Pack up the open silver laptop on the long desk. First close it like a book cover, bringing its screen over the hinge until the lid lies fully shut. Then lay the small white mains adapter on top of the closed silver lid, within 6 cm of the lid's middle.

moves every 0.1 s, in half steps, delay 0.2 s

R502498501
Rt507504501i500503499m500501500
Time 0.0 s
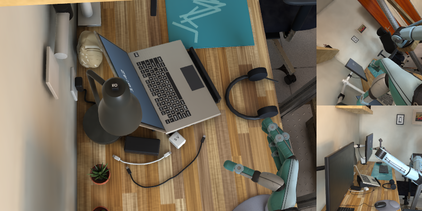C569 R548693304428507569570501572096t515488623i521606624m504606625r487607622l472604602e644741270

Rt537527501i501509496m500509499r500504499
Rt557557487i503525486m500522495r499513495l497504497
Rt548581466i505530479m500538483r497528485l494509493
Rt508585454i504527478m500534480r496530480l490516486
Rt485558465m501520484r496520485l491516485
Rt479528484i501505494m501508492r498509492l495507493
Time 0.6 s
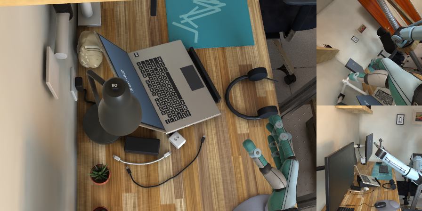C569 R548693304428508569570500572062t580559601i525632609m504640614r485629611l468609599e644741270

Rt489508497i500499500m500502497l498502498
R502498504i499481511m500490508r500496503
Rt502498501i498460510m500464517r502476513l501491505
Rt502497502i498450500m500447510r503453513l504471510
Rt503496502i499465491m500449498r503452503l506457503
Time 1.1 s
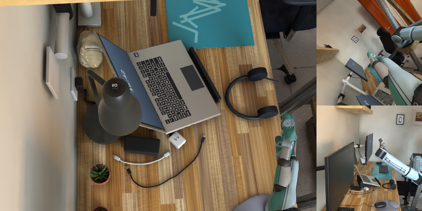C569 R548693304428507569570500572019t559601577i525626612m504645609r483639603l461619590e644741270

Rt504496502m500470493r502465494l505465496
Ri500495497
Rm500496498r500493496
Rr500497498l501497497
R496504512500496497500
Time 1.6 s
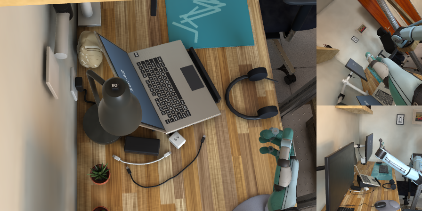C569 R548693304428508569570500572000t564596579i523581605m505584612r487580607l468571594e644741270

R487514528500488490500
R474528553500474480500
R460542580501458468500
R449552599505444459500
R439560611510432453500
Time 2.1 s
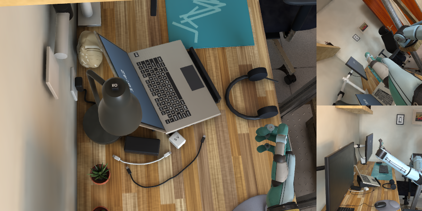C569 R545696309424512564564496577000t564596580i523581605m505584611r487579606l469568591e649741270

R436562616516426450500
R436564616522422449500
R443558607524424456500
R450552592524430463500
R457546580525438469500
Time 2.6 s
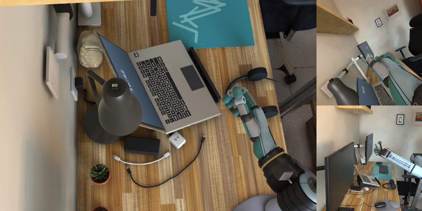C569 R532708328411536527519476595000t565595580i523581605m504584611r487579606l469568591e663726270

R459542574526442474500
R458540571528444478500e426254572
R457540570528442481500e391256596
R452542574532438483500
R447544577535432486500
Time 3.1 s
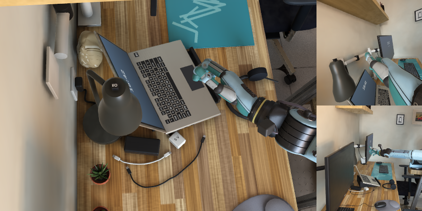C569 R522719344416554496470459586000t565595580i523581605m504584611r487579606l469568591e655682279

R441548578537428487500
R439548577539426491500e279422624
R438550579538426495500e273478610
R437552580540426499500e270526600
R436554585538426503500e270562600
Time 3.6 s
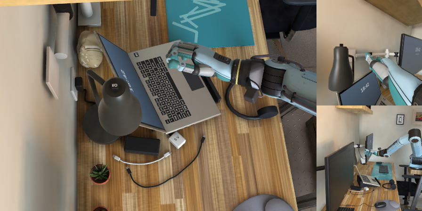C569 R512728357426564478437446555000t565595580i523581605m504584611r487579606l469568591e617657302

R432560591540428507500
R425564597539428511500
R426566595535434513500
R435558586529442514500e344614617
R454544563519458511500e394588589
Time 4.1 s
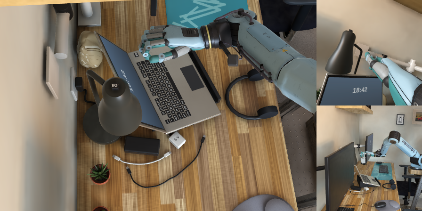C569 R498739372438570464424435504000t565595580i523581605m504584611r487579606l469568591e576673322

R475526538
hold
hold
hold
hold
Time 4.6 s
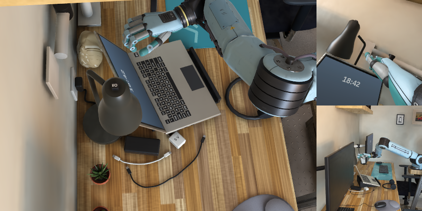C569 R491746382443571459430432480000t565595580i523581605m504584611r487579606l469568591e562684333

hold
hold
hold
R502494497
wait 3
R498496499
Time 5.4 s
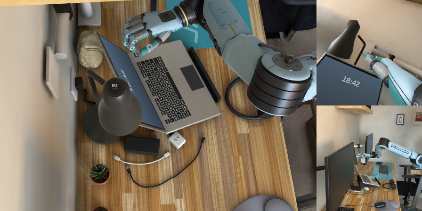C569 R491746382443571458430432480000t565595580i523581605m504584611r487579606l469568591e563684333

R484496491
R465494480
R441494465e505508484
R422496454e503514482
R411506448e498524482
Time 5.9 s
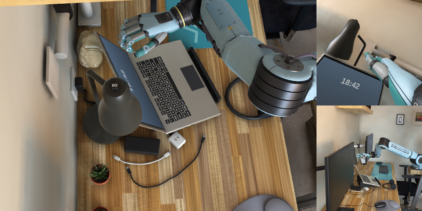C569 R486745380443571458430432480000t565595580i523581605m504584611r487579606l469568591e563684332

R409514449
R415530453
R426546459
R449560471e481554496
R476570485
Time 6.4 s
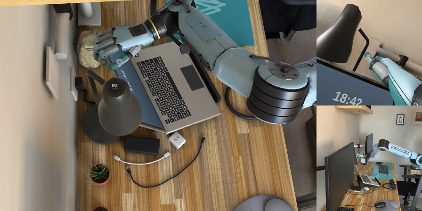C569 R469749370443571458430432480000t565595580i523581605m504584611r487579606l469568591e562689330

R507564500
R531550512
R545524520
R554500524
R562484530e506484499
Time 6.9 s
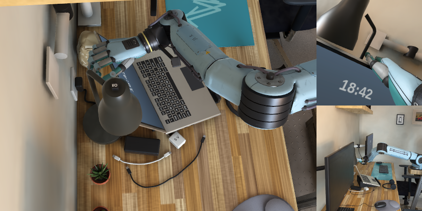C569 R470760370443571459430432479000t564596579i523581605m504584611r487579606l469570591e559696330

R575472537
R593466545l499497500
R609466554498500499500e505468514
R623474562501500498500l500497500e500478517
R631486565506500499500e497472532
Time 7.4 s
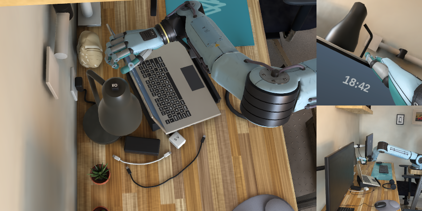C569 R486755378443572459430432478000t564596579i523581605m504584611r487579606l468569591e560692331

R632502566e492452559
R632516566507500500500l500498499e490436589
R628534565508500499500e487434614
R623550562510500497500e485444627
R617566557510500497500e480462636
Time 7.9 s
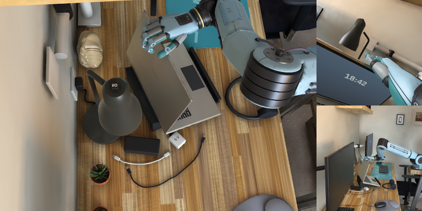C569 R510758390444574463429434475000t564596579i523581605m504584611r487579606l468568592e559684342

R609578554511498495500l500499499e478480642
R599592547511498495500e476500646
R590602543510498493500e478514650
R577614536510498493500e482526655
R567620531509498491500e486540655
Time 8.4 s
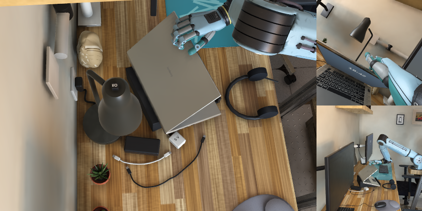C569 R528773399445577468428437471000t564596579i523581605m504584611r487579606l468568591e555680369

R550624524506498492500e491546652
R537620517506500492500e498550639
R523608509503500492500e500550613
R512592504503500492500l500501500e498552578
R506572499
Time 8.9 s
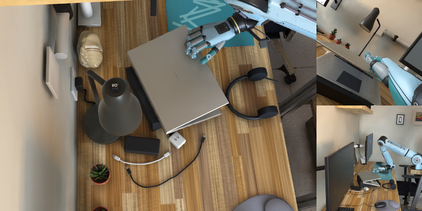C569 R537797404450582471425442467000t564596579i523581605m504584611r487579606l468567591e553689397

R501556498
R500540497502500497500
R498528499m501500500
R498518499
R501512498
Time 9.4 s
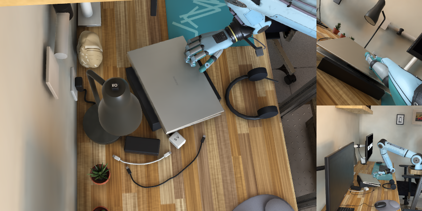C569 R538809404452583472424445467000t564596579i523581605m505584611r487579606l468568591e552697402

R501508498
R501506498m500499501
R500504497
R500504497m499499501
R500504497
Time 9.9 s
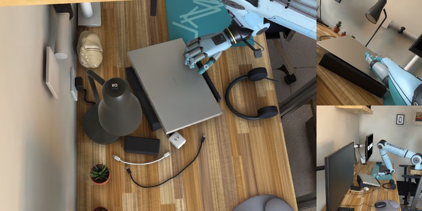C569 R538811404452583472423445466000t564596579i523581605m505584611r487579606l468568591e552698402

R500506500
R500506500
hold
hold
Rm500498501
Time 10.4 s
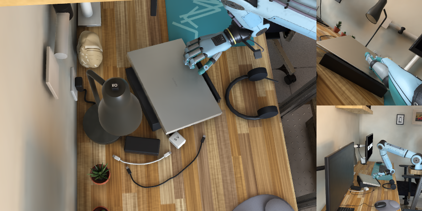C569 R537811404452583472424445466000t564596579i523581605m505585611r487579606l468568591e551699403

hold
hold
R497484490
R494466478501500498500m500497501
R486446451508500499500
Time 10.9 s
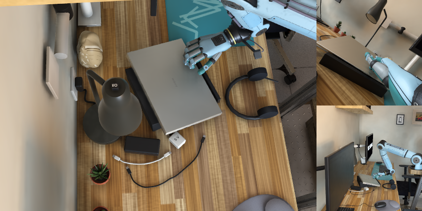C569 R537811404452583472424445466000t564596579i523581605m505585611r487579606l468568591e551699403

R479434423517498500500m500501500
R470432395529498501500e519398368
R467436378538498503500e529396343
R469444369544498504500e538402328
R473452367548498505500
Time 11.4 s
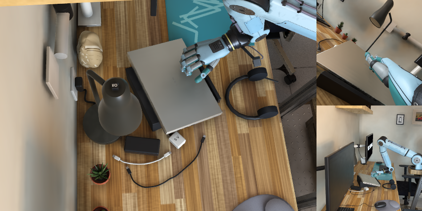C569 R532800390452586482424449459000t564596579i523581605m505584611r487579606l468568591e554683385

R478458370550498506500
R482464371551498505500
R488470373551500505500
R494474372551500505500
R502478371551500505500
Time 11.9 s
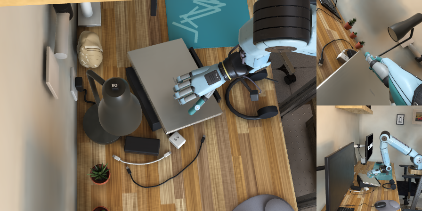C569 R527793366450586510426463444000t564596579i523581605m505584611r487579606l468568591e565667352

R509482368550498506500
R520490364548498505500
R527498367545498506500
R532512387539498504500
R533524417529500504500
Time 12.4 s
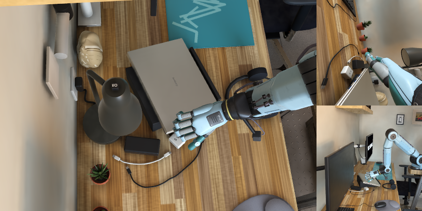C569 R528790342447576537427481434000t564596579i523581605m505584611r487579606l468568591e584662323

R522524452518500503500
R515514476509500501500
hold
R502500497
hold
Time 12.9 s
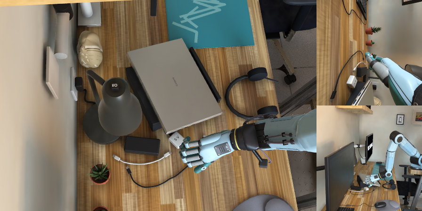C569 R532793331446570546428489432000t564596579i523581605m505584611r487579606l468568591e593666310

hold
hold
hold
R500498503
R501498506
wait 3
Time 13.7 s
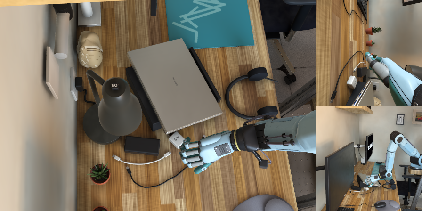C569 R532793332446570546428490432000t564596579i523581605m505584611r487579606l468568591e593666310

hold
Rt501498501i500500501
Rt510482512i499505510m500502503r500496499
Rt508452531i500514518m501506506r501482492l501492498
Rt483424541i500523515m501513510r502468478l505480489
Rt445418531m501518510r503470468l508474480
Rt448444514r502482474l506481476
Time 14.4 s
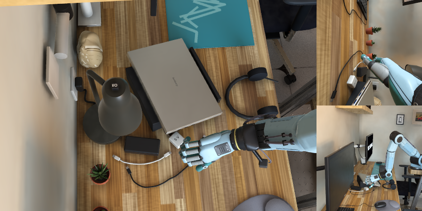C569 R532793332446570546428490432013t575563602i523593621m505589617r487565601l470563589e593666310

Rt470467499i500501500m501507503r501494486
Rt489486497r500499494l504498490
Rt493494498m500501500r500499495l502499495
R500500500t495500500i500496501m500499500
R498508503t497505501i500492501m500496500
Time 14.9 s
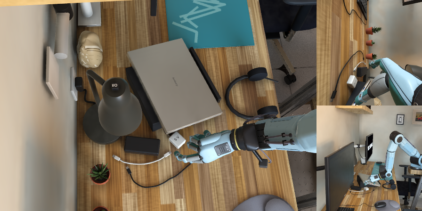C569 R532793332446570546428490432096t519489623i523606624m507606626r490541569l478539562e593666310

R491520509t499508501i500490501m500493500
R486532512t500509501i500490500m500491500
R482538514t500510500i500490500m500490500
R481542516t500510500i500490500m500489500
R481542516500498500500t500510500i500490500m500489500
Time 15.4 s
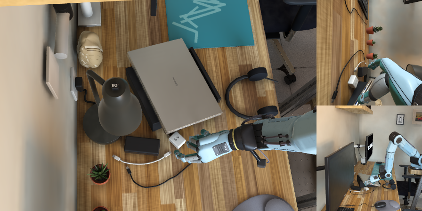C569 R530797333446570546428489432081t515498625i523592625m506597625r490540566l478539560e589670309

R481540516t500510500i500495500m500489500
R483540517t500503500i500496500m500495500
R484536515t500503500m500496500
R484534515t500501500i500499500m500499500
R486530512t500509499i500496500m500495499r500500498l501501499
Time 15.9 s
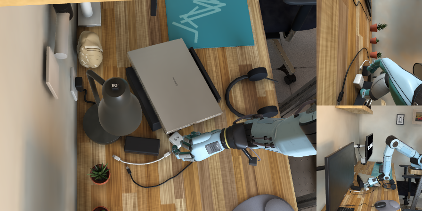C569 R526806336446570546428490431056t515511625i523581625m506582625r490540566l478539560e582679309

R487526511t500501500i500499500m500498500r501500500l501500500
R490522510t500502500i500496500m500496500
R492518511t500503500i500494500m500494500r500500501l500500501
R494512508t500508500i500491500m500491500
Rt500510500i500490500m500489500
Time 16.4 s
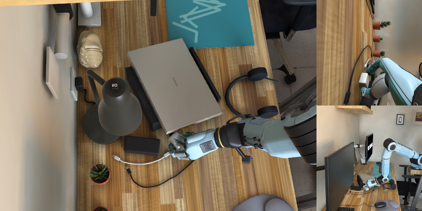C569 R523811338446570546428490431047t515515624i523577626m506578625r491540566l479539560e578685309

Rt500511500i500490500m500489500
R500500500t500501500i500499500m500499500
Rt501512497i500495498m500496497r500500498l500500498
Rt503524493i499491496m499491495r500500497
Rt503529491i499487496m499487495r500500497l501500497
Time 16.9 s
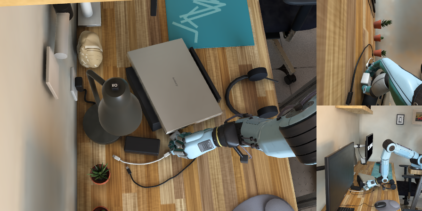C569 R523812339446570546428490431033t515520625i523568626m506569626r490540566l479539560e578686309

R510492493r500500497
R521482481t504528491i498485496m500485495r500500497l501501497
R537462463r500500497
R550440448t503528491r500500497l500500498
R551412453499502502500m499486495r500501497l500500498
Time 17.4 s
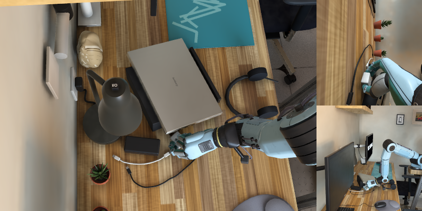C569 R525810336446570546428490431030t516523624i524568625m507569625r490540561l479540555e580684308

R542390469496506505500
R522386511493512510500r500501498l500501498
R499396556491516513500
R481422598490520517500
R471446622489520519500r499501499l500501499
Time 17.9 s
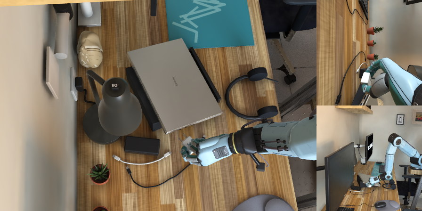C569 R531792333445570546426485435030t516523624i524568625m506569625r490541557l479541552e592666310

R467470634489522519500
R467484641489522519500
R468496643489522519500t502528491r500502499e418546552
R473506643490520517500e414556554
R478516637491514513500e413564558
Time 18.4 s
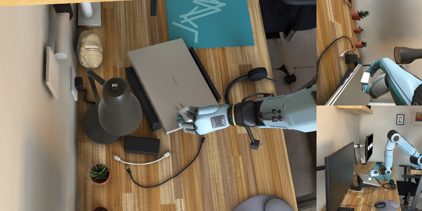C569 R525785358444566549420471448030t516523624i524568625m506569625r490542556l478542551e581667321

R480526626493510510500
R486536598
R491542567
R496542536
R500534517
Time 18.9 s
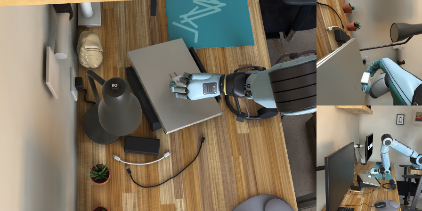C569 R521790381443565550419463455030t516523624i524568625m506569625r490543556l478542551e566679331

R504526505
R506518502
Rt501528491
hold
hold
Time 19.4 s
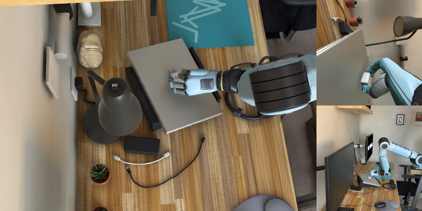C569 R521796383443565550419463455030t516523624i524568625m506569625r490543556l478542551e562686332

hold
hold
hold
R501498498
R502498497
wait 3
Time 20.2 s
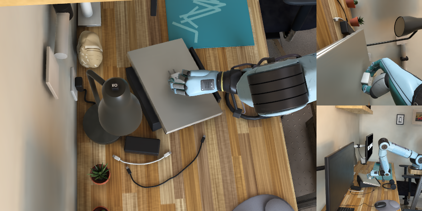C569 R521796383443565550419463455030t515523624i524567625m506569625r490543556l478542551e562686331

Rt502526492i498487497m500488496
Rt501512498i499494499m500494499
Rt500499500i501500500m499500500
Ri500500499m500500499
Ri500501500m500501500
Rt500500499m500501500
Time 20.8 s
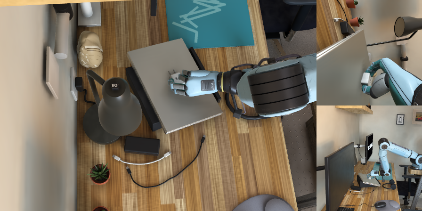C569 R521796382443565550419463455034t515520625i524568625m506570625r490543556l478542551e562686331

Rt500499500i500502500m500502500
Rt500498500i500503500m500503500
Ri500502500m500501500
R506490499t500497500i500505500m500504500r500498502l500499502
R509478494t500495500i500507500m500507500r500499503l501498503
R515458483t500492500i500510500m500510500r500498507l501498505
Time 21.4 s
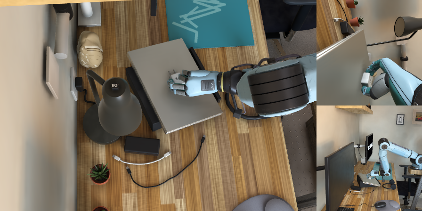C569 R522796382443565550419463455040t514518624i524573626m506573625r490543556l478541552e563686331

R521440468t501491500i500511500m500511500r500500504l500500504
R522428449t501490500i500511500m500511500r500500502l500500502
R522424432t500492500i500508500r500500502l500500502
R519428415t500495500
R516432406r500500502
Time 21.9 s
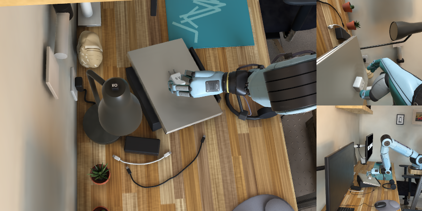C569 R525784374443565550419463455071t515504624i524590626m506590625r490541563l478540557e571673328

R513438401r500500502l501500501
R508444400
R507454409r500499501l500500501
R505462422r500499501
R504474446
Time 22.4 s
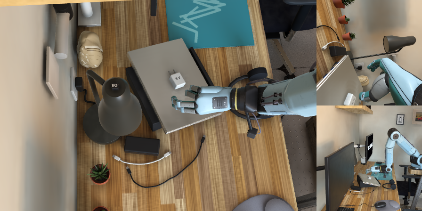C569 R526774357443565550419463455073t515503624i524590626m506591625r490541565l479540559e589658322

hold
hold
hold
hold
hold
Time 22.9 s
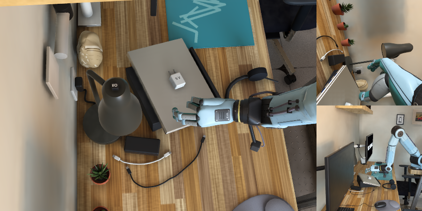C569 R527771351443565550419463455073t515503624i524590626m506591625r490540566l478540559e595654321

hold
hold
R500498500
hold
hold
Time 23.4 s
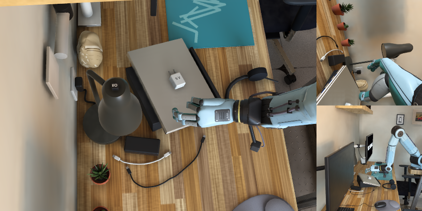C569 R527771350443565550419463455073t515503624i524590626m506591625r490540566l478540559e595654321

hold
hold
hold
hold
hold
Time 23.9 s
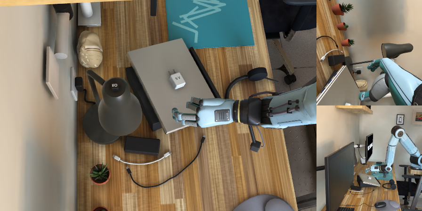C569 R526771350443565550419463455073t515503624i524590626m506591625r490540566l478540559e595654321

done
